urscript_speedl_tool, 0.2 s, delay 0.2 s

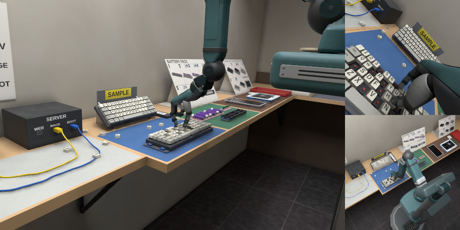R 43 266 915, 2 100 4, -84 0 55, 12, tips 15 27 125, 16 64 126, 6 44 73. Camera 1138, 1 25 97, 100 -6 0

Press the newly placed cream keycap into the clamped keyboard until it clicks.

speedl(in_tool([0.000, 0.000, 0.000, 0.00, 0.00, 0.00]), a=5)
rq_move(227)
set_thumb([0.000, 0.005, 0.000])
set_index([0.000, 0.000, 0.000])
set_middle([0.000, 0.000, 0.000])
